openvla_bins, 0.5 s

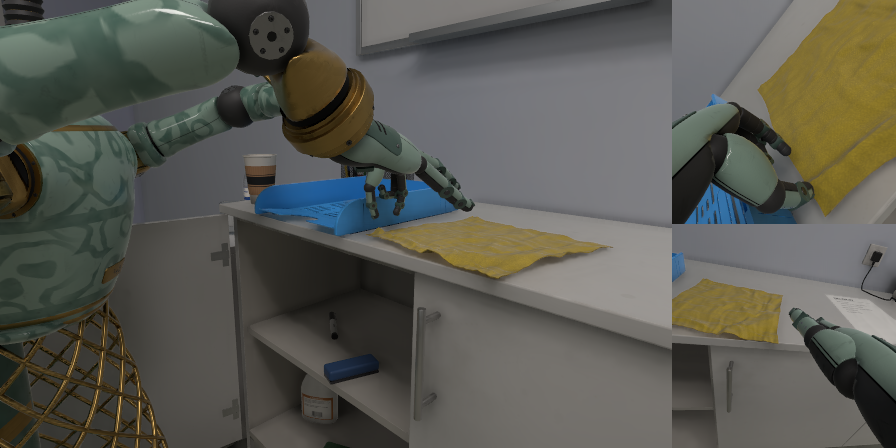R 33 -6 392, -9 70 70, 97 -9 22, 24, tips 47 87 63, 23 120 81, 4 128 87. L 83 -22 710, 3 98 20, -85 13 -51, 20, tips 13 -17 104, 13 -62 105, 5 -37 62. Camera 508, -1 -98 -22

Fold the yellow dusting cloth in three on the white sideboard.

127 126 126 129 128 128 77 128 128 128 128 128 128 128 128 128 127 128 128 128 121 126 62 128 128 128 128 128 128 128 128 128
